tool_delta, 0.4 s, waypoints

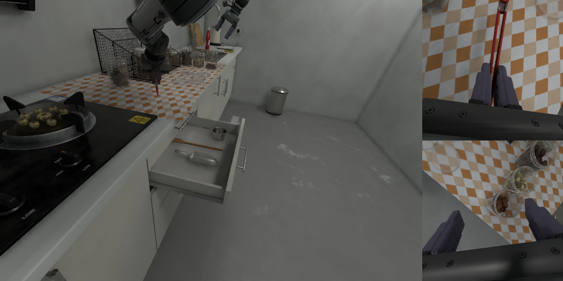R 77 72 1390, -47 88 2, -59 -33 74, 94. L -207 236 793, -17 78 60, 96 0 28, 11. Base. Camera 584, 5 54 84, 100 -10 0

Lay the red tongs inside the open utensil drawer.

R500500500 L496505497501501499495 B500500500
